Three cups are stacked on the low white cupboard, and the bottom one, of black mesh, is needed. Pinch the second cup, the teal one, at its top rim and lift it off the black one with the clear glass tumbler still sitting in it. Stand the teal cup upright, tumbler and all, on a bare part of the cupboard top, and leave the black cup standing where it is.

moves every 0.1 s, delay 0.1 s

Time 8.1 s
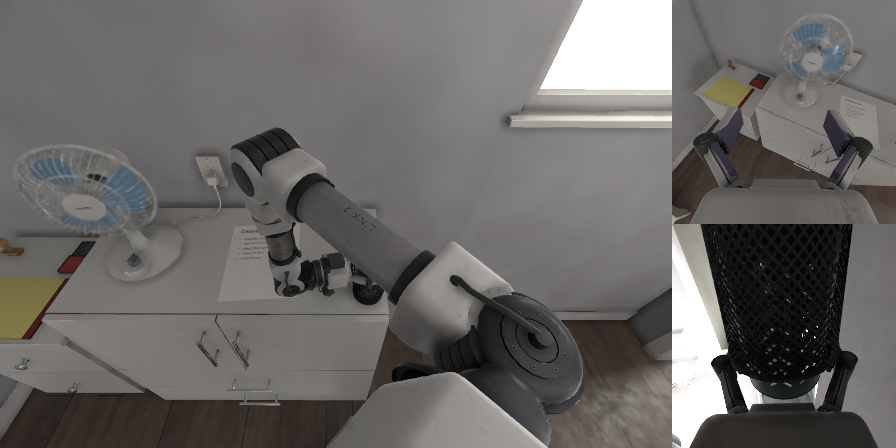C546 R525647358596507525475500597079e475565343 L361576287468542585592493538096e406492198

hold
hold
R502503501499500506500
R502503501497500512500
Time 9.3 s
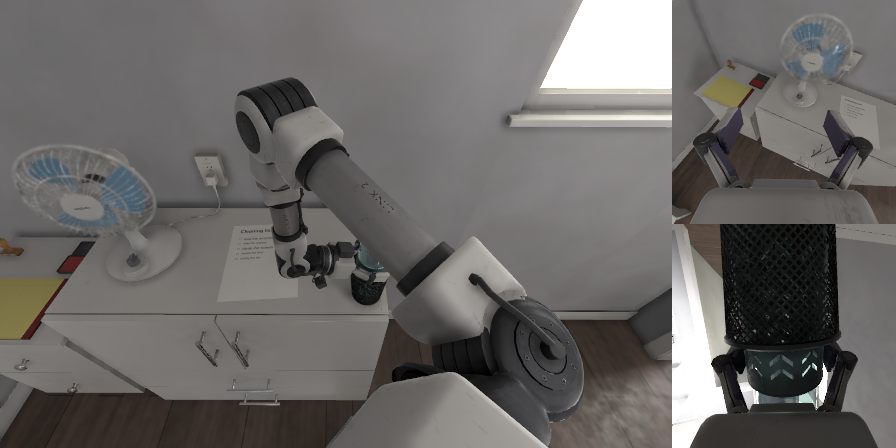C546 R525645358589538524474500597078e481546342 L361576286468542585592493538096e405492197

R500484498
R501491498501500498500
hold
hold
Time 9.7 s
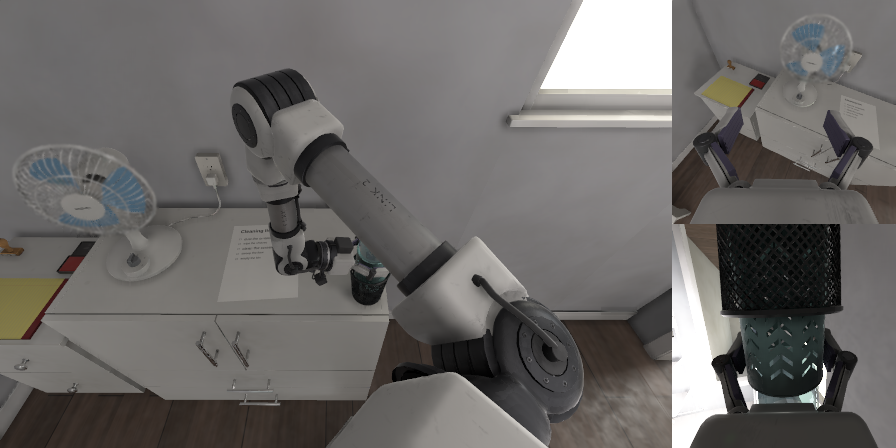C546 R525641358591534525474500597078e480544342 L361576286468542585592493538096e405492197

hold
R501491499
R501481499
R501471498
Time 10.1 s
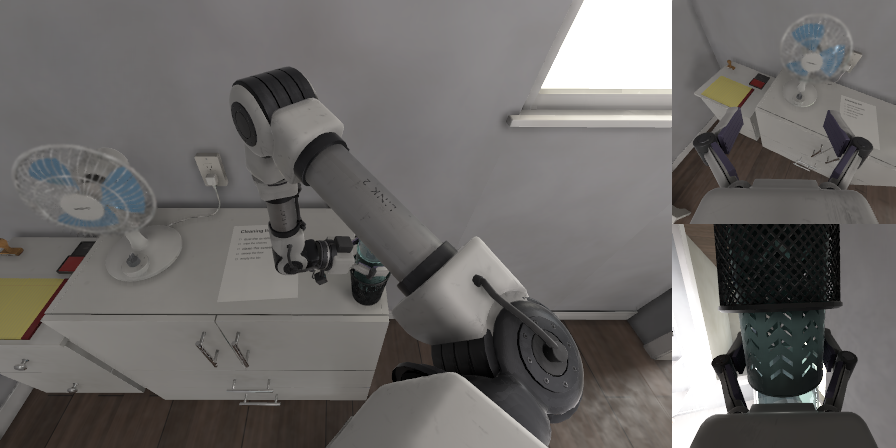C546 R525638358591534525474500596078e481541340 L361576286468542585592493538096e406492197

R500465499
R494462503500501500500
R485463509
R474474516
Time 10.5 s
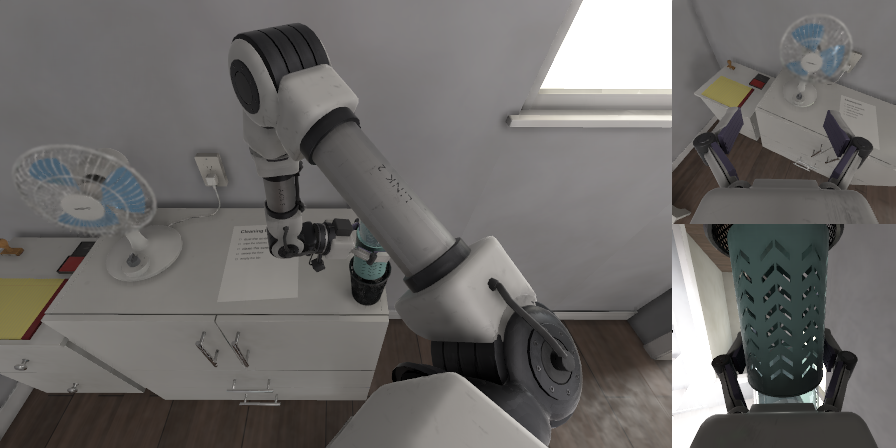C546 R522624360591535524474500597078e485528336 L361576286468542585592493538096e405492197

R466486521
R462497523
R462503523
R467515520
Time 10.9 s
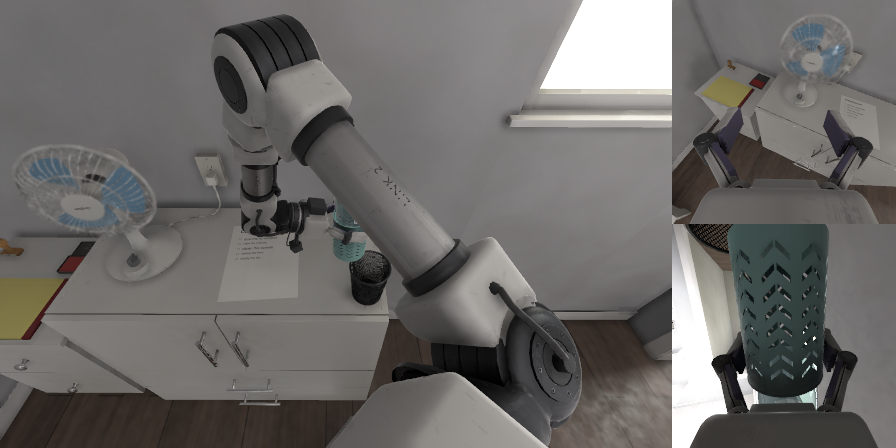C546 R507621369591534523475500597078e480530333 L361576286468542585592493538096e406492197

R474526517
R483537511
R490543507
R497547502
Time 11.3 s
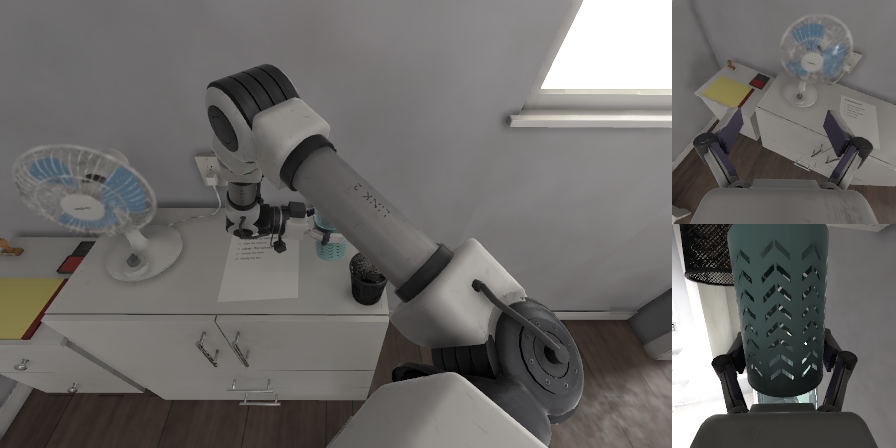C546 R499634374591534523475500597078e475545336 L362576286468542585592493538096e406492197

R500547500
R502542499
R502535499
R502527499
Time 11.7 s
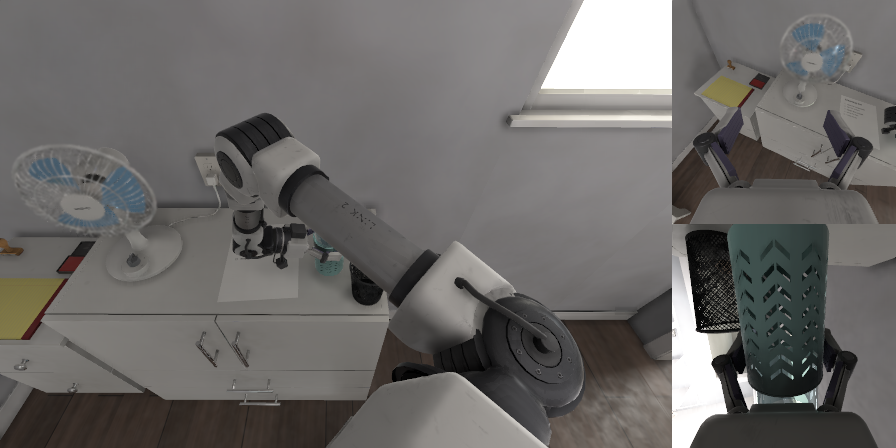C546 R498651374591534524475500597078e472561339 L362576286468542585592493538096e406492196

R501519499
R501511499
R501506499
R501503499
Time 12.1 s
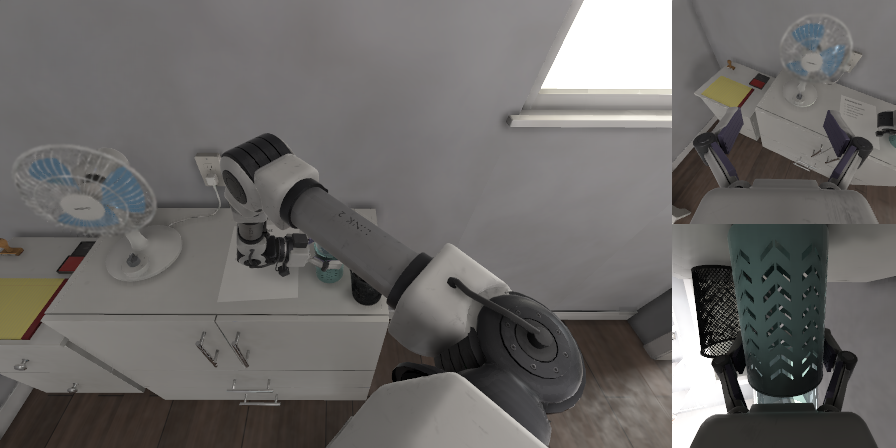C546 R499657374591534524475500597078e472566339 L362576286468542585592493538096e406492196

hold
hold
hold
R501499500500500500500
hold
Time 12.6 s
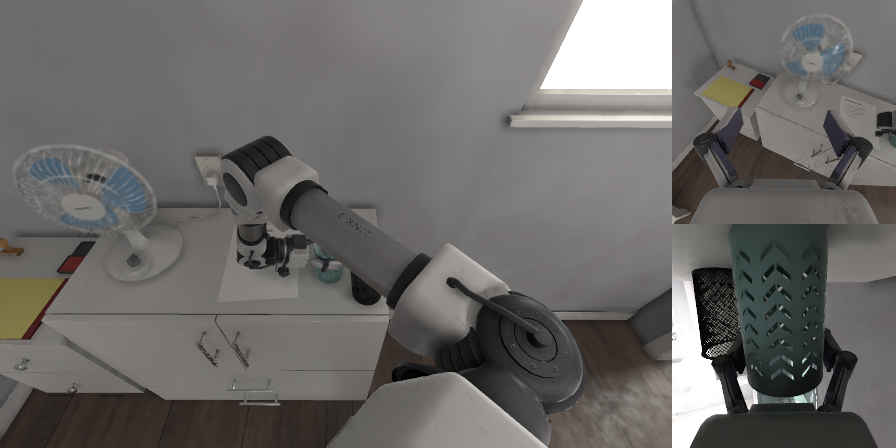C546 R498657375591534524474499597078e472567340 L361576286468542585592493538096e405492197

hold
hold
hold
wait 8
R501499499500500500518
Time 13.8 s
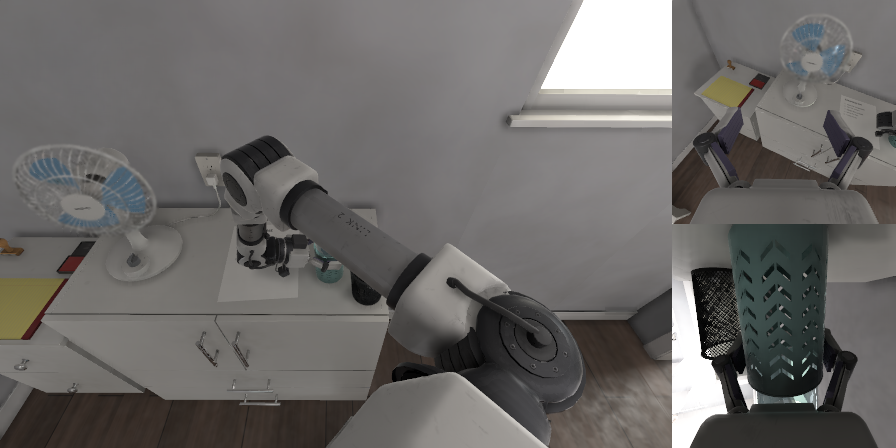C546 R498657374591533524474499597078e472567339 L361576286468542585592493538096e406492197

hold
hold
hold
R498499499499500502500
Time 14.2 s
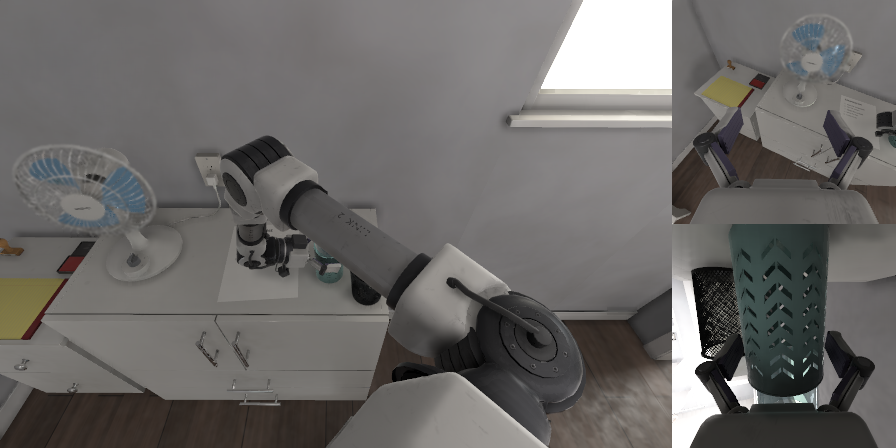C546 R498657374591533524474499597096e472567339 L361576286468542585592493538096e405492197

R491499497498500505500
R482496494498500509500
R473490491497500512500
R466483490496500515500
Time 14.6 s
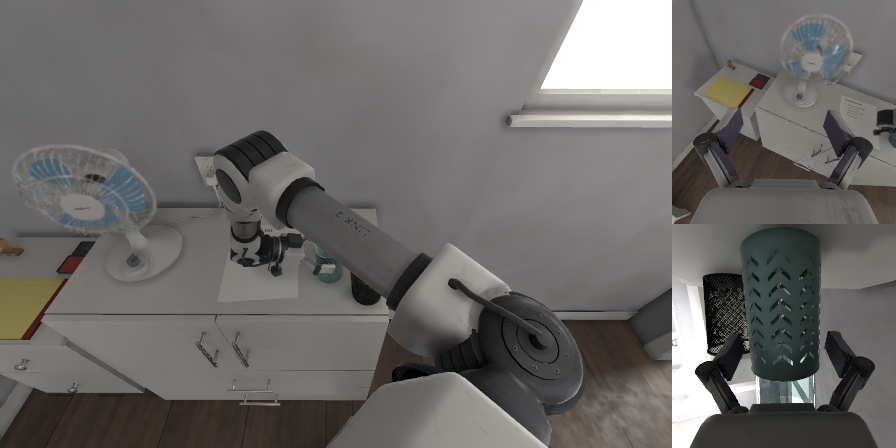C546 R492656372587543523474500597096e470561336 L361576286468542585592493538096e405492197

R462478489495500517500
R461475489495501519500
R461472489495501519500
R464472490495501518500
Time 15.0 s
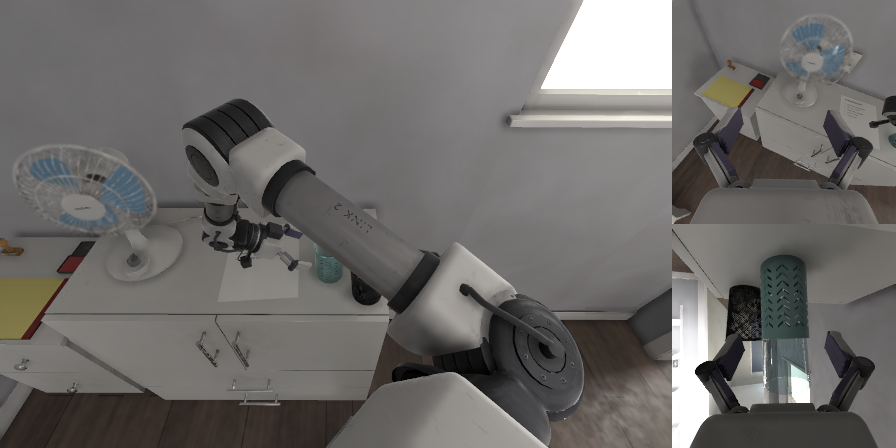C546 R475646368574565520474499597096e468545328 L362576286468542585592493538096e406492197

R471475492495501516500
R481482495496500512500
R491490498
hold
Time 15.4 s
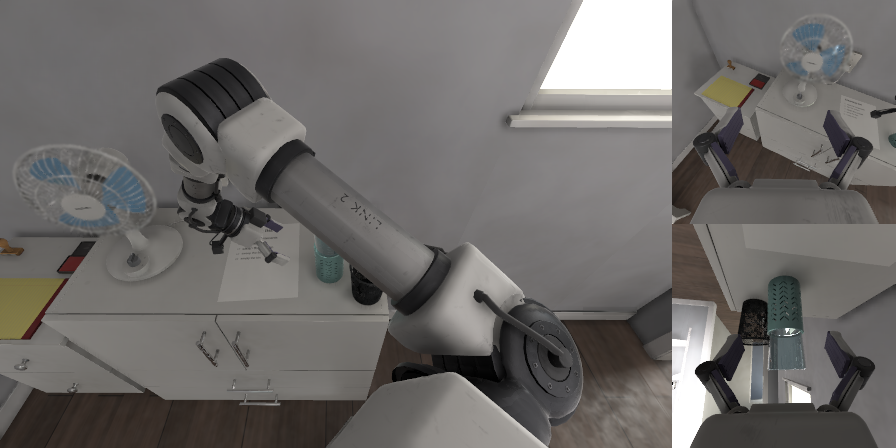C546 R466639366562577517474500597096e469535324 L361576286468542585592493538096e406492197

R501500500
hold
hold
hold
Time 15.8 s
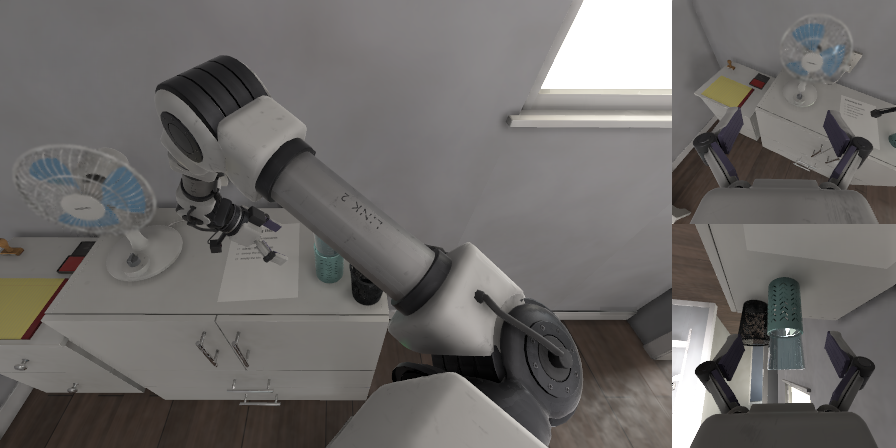C546 R466639366562577516474500597096e469535323 L361576286468542585592493538096e406492197

hold
hold
hold
hold
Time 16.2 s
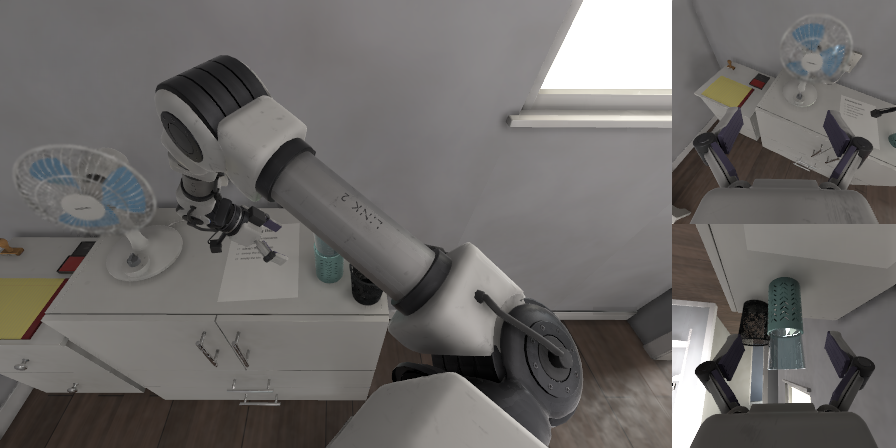C546 R466639366562577516474500597096e469535324 L361576286468542585592493538096e406492197

hold
hold
hold
hold
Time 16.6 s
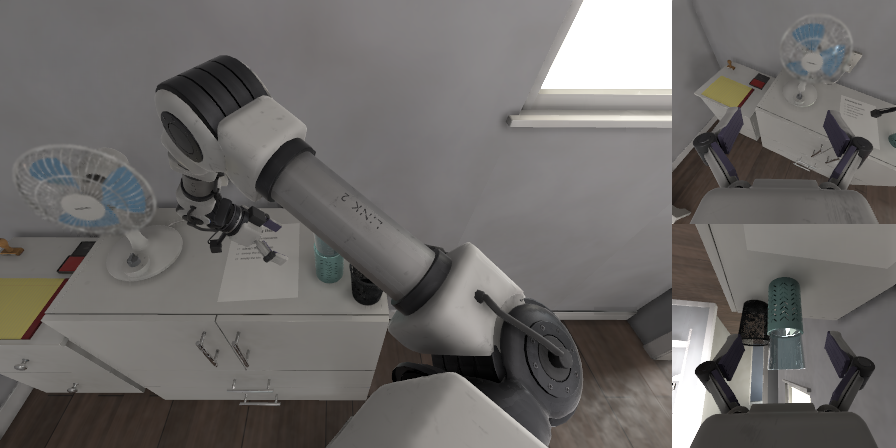C546 R466639366562577516474500597096e469535324 L361576286468542585592493538096e406492197

done
